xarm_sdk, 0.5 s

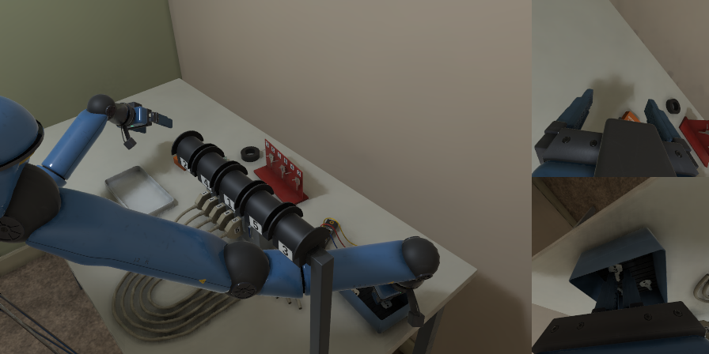R 486 -666 25, 24 27 -93, -75 66 0, 14. L 741 146 120, 74 -8 -67, 19 -93 31, 94. Camera -180 -774 887, 68 39 -62, 46 -88 -5
right.set_servo_cartesian([486.5, -666.2, 25.2, -179.8, 21.3, -131.5])
right.set_gripper_position(125)
left.set_servo_cartesian([740.9, 145.8, 119.8, 155.2, -42.3, 28.5])
left.set_gripper_position(850)

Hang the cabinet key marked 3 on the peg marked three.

right.set_servo_cartesian([504.2, -659.2, 29.0, -179.9, 21.3, -131.5])
left.set_servo_cartesian([741.2, 146.0, 120.1, 155.2, -42.3, 28.6])
